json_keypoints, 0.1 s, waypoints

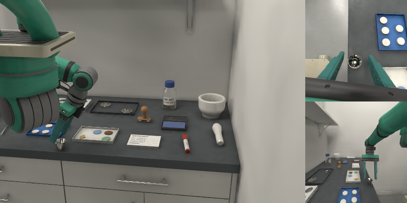R 403 94 63, 7 48 -87, 99 -14 0, 67. Camera -668 -412 644, 92 12 -37, 13 -99 0
{"arm": {"points": [394.6, 36.5, 167.7, 359.8, 100.5, 62.9, 445.8, 88.1, 62.8]}}

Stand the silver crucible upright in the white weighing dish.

{"arm": {"points": [393.2, 36.3, 141.2, 360.3, 99.4, 36.1, 442.3, 87.4, 35.9]}}
